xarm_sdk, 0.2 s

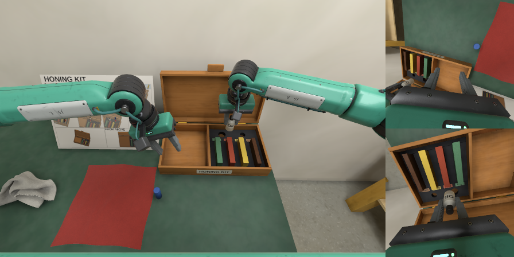R 601 -143 946, 12 -1 -99, 2 100 -1, 28. L 444 72 992, -1 -33 -94, 1 94 -33, 50. Base. Head 0 48. Camera 135 1 1435, 66 0 -75, 0 -100 0
right.set_servo_cartesian([600.8, -143.1, 945.5, -179.5, 7.0, 178.7])
right.set_gripper_position(220)
left.set_servo_cartesian([444.2, 72.5, 992.0, -160.7, -0.2, 179.2])
left.set_gripper_position(386)
base.move(0.0, 0.0, 0.0)
head.move(0.0, 48.5)

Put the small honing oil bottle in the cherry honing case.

right.set_servo_cartesian([629.1, -129.1, 920.7, -179.5, 7.6, 178.6])
right.set_gripper_position(184)
left.set_servo_cartesian([421.6, 87.3, 970.4, -166.5, 2.2, 179.3])
base.move(0.1, 0.1, 0.0)
